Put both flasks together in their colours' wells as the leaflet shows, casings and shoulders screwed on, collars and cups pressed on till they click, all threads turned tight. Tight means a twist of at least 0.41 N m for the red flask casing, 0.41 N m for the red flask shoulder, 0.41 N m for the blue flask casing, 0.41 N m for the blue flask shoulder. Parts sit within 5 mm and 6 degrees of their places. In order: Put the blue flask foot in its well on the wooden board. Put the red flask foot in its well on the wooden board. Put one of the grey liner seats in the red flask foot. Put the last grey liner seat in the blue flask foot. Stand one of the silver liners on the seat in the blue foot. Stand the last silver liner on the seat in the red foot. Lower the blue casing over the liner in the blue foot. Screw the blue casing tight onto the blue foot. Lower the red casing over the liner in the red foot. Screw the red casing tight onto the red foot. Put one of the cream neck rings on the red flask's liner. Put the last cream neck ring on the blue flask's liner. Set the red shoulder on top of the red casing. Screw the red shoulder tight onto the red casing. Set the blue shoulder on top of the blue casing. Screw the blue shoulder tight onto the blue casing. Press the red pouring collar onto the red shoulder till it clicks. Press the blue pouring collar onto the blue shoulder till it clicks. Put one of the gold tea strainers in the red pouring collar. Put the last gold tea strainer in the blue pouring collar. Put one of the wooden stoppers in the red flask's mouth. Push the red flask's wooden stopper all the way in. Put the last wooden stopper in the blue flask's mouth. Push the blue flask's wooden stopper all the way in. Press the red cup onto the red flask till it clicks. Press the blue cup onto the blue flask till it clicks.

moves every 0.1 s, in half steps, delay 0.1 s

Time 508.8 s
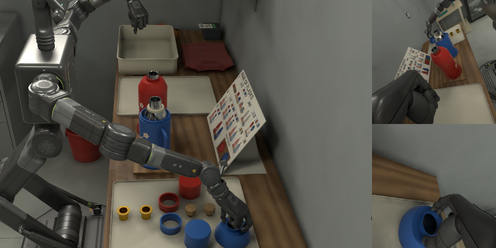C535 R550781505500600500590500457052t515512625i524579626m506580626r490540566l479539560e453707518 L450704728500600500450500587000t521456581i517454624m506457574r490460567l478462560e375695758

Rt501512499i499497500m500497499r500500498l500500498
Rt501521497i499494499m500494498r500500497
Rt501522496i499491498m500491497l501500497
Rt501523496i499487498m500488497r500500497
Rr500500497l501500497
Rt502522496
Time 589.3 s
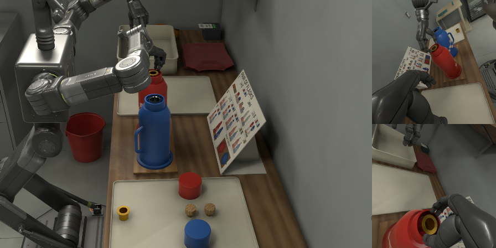C535 R473715657501600503558497582057t515510625i524583626m506583626r490541560l478540554e462668555 L450705728500600500450500587076t515499624i524408625m507407625r490460565l479461560e376695758

R490466431500498500500r500501503
R484484400500496500500r500500502l500500502
R484496386500496500500r500500502
R484498382498496500500l500500502e465516393
R484500384498496502500e455518392
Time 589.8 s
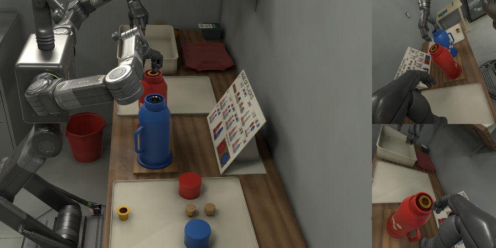C535 R470711633501600504555496583065t515506624i524586626m506587626r490541565l478540558e456669532 L450704727500600500450500587076t515499624i524408625m507407625r490460565l479461560e376695758

R482500386498494502500r500499501e447522395
R481500388l501500501
R484498386498496500500
R484500384498496500500
R484502384498496502500
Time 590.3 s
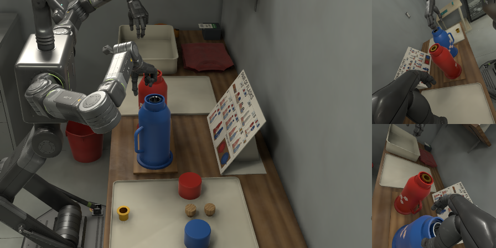C535 R465711607501600503552497585065t515506624i524586626m506587626r490540566l479539559e443675510 L450704728500600500450500587076t515499624i524408625m507407625r490460565l479461560e376695758

R486514386498496502500
R485528390498494502500
R487546396
R488562405498496502500
R489574415
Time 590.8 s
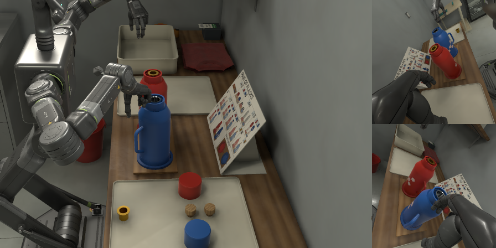C535 R461720576500600502549498587065t515506624i524586626m506587626r490540566l479539560e414691488 L450704728500600500450500587076t515499624i524408625m507407625r490460565l479461560e376695758

R489580419498496500500
R491580421
R491582421498498500500
R491582421498498500500
R491580421498496500500e428516498 Le498500500
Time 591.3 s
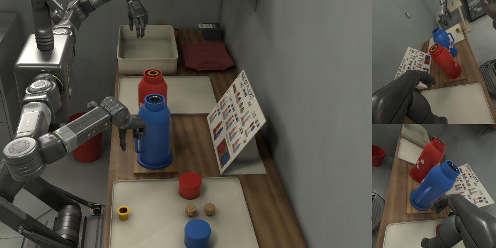C535 R458739558500600501547499588065t515506624i524586626m506587626r490540566l479539560e394698483 L450704727500600500450500586076t515499624i524408625m507407625r490460565l479461560e376695758

R491580419
R493580419500496500500
R491582421
R491582421498496500500
R490578425
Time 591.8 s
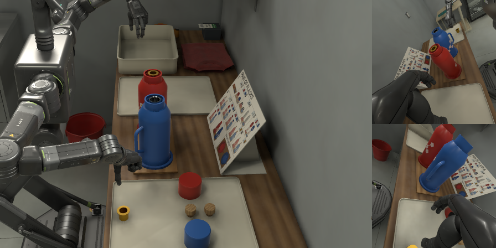C535 R455761537500600501545499590065t515506624i524586626m506587626r490540566l479539560e379700483 L449704727500600500450500587076t515499624i524408625m507407625r490460565l479461560e376695758

R492574429498498500500
R494562447498498500500
R499548470
R501526486
R502508496
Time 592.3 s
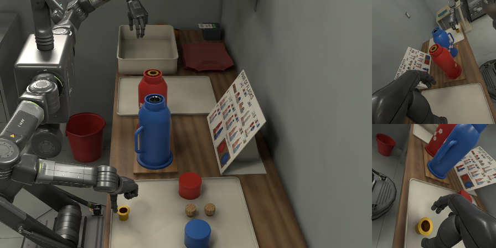C535 R453778523500600500543500590065t515506624i524586626m506587626r490540566l479539560e377699483 L449704727500600500450500587076t515499624i524408625m507407625r490460565l479461560e376695758

hold
hold
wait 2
R504500502
R506500504
hold
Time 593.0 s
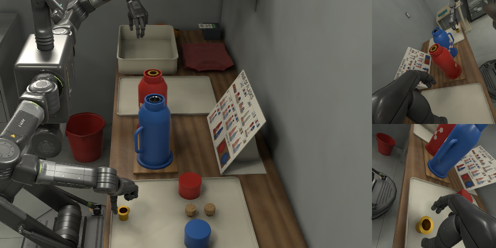C535 R453778523501600500543500590065t515506624i524586626m506587626r490540566l479539560e378699483 L449704727500600500450500587076t515499624i524408625m507407625r490460565l479461560e376695758

hold
hold
R502516500
R504534500t500505500i500498500m500497499r500500499l500500499
R504542500t500502500r500501500l500499500
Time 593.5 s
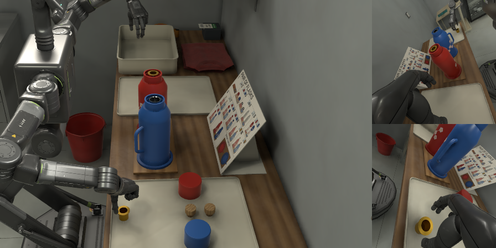C535 R454780523500600500543500590065t515507624i524586626m506586626r490540566l479539560e380699483 L449704727500600500450500587076t515499624i524408625m507407625r490460565l479461560e376695758

R504540498t500503500i500499500m500498500r500501500
R502534498t500507500i500496500m500496500r500500499l500500499
R500528500500500502500t500502500i500499500m500499500r500499500l500501500
R502516500t500499500m500501500
Rm500502500r500500501l500500501
